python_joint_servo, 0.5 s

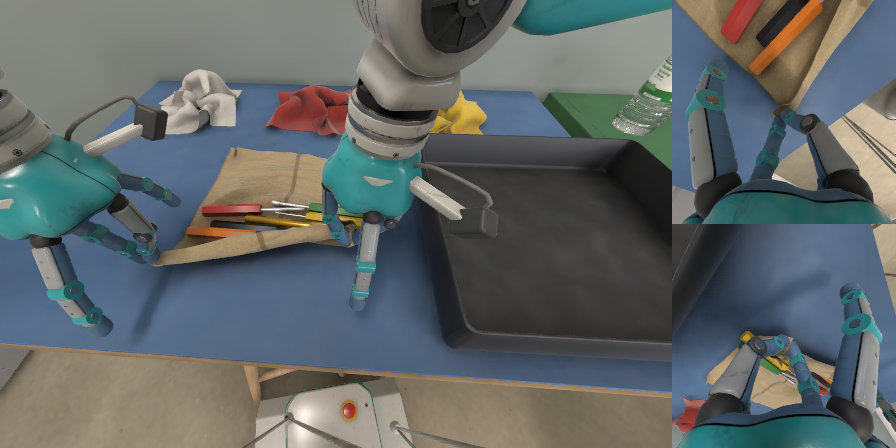R joints 62 32 -82 115 62 -78 16, 315 -58 42, 1 11 -99, 17 98 11, 0, tips 0 -3 123, 76 0 122, 0 10 126, -75 0 122. L joints 60 53 -82 123 -113 69 -16, 324 170 46, -3 -14 -99, -17 -98 14, 0, tips 0 5 125, 76 0 122, 0 -5 127, -75 0 122. Torso joints 490. Base. Head -9 52. Camera 151 -11 277, 61 -9 -79, -15 -99 0
right.servo_j([1.090, 0.552, -1.430, 2.004, 1.080, -1.364, 0.279])
right.gripper.move(0.000)
right.move_thumb(0.000, -0.003, 0.123)
right.move_index(0.076, 0.000, 0.122)
right.move_middle(0.000, 0.010, 0.126)
right.move_ring(-0.075, 0.000, 0.122)
left.servo_j([1.043, 0.932, -1.438, 2.144, -1.968, 1.208, -0.285])
left.gripper.move(0.000)
left.move_thumb(0.000, 0.005, 0.125)
left.move_index(0.076, 0.000, 0.122)
left.move_middle(0.000, -0.005, 0.127)
left.move_ring(-0.075, 0.000, 0.122)
torso.move(0.490)
base.move(0.000, 0.000, 0.000)
head.move(-0.150, 0.902)

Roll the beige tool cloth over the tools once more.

right.servo_j([1.116, 0.474, -1.466, 1.963, 1.107, -1.457, 0.326])
right.move_thumb(0.000, 0.011, 0.114)
right.move_index(0.076, 0.000, 0.121)
right.move_middle(0.000, -0.018, 0.108)
right.move_ring(-0.076, 0.000, 0.122)
left.servo_j([1.053, 0.860, -1.519, 2.195, -2.082, 1.331, -0.223])
left.move_thumb(0.000, -0.013, 0.113)
left.move_index(0.076, 0.000, 0.121)
left.move_middle(0.000, 0.024, 0.109)
